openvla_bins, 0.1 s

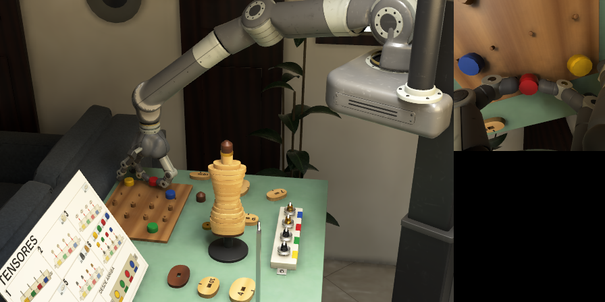R -222 95 1936, 0 89 46, -84 -24 48, 25, tips 0 -27 158, 30 107 170, 0 22 160, -30 106 171. Base. Camera 981, -1 -89 -45

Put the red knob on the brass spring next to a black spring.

129 122 124 128 128 128 17 128 128 128 128 126 129 128 128 128 128 127 128 128 128 128
